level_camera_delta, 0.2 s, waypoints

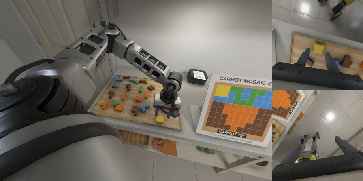R 414 104 -59, 0 100 0, 66 0 -75, 110. L 133 422 285, 0 100 0, -98 0 18, 49. Base. Head 49 42. Camera 497, 0 67 74, 100 0 0

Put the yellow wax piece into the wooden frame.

R500500499 L496527506500501500500 B500500500 E500500
